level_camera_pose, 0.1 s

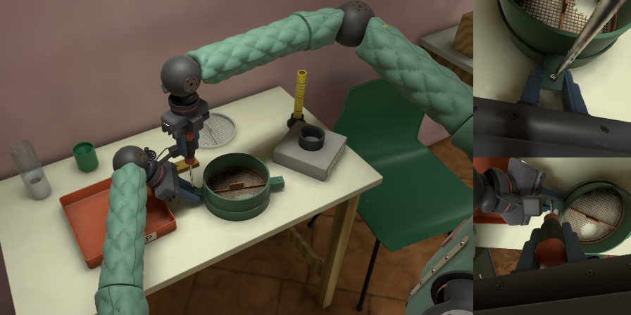R -124 738 825, 0 100 0, 68 0 73, 28. L -124 912 826, 69 71 13, 19 0 -98, 26. Camera 940, 0 68 73, 100 1 0
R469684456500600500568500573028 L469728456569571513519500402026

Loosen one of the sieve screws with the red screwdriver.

R469684456500600500595500531000 L469728456569571514519500402000
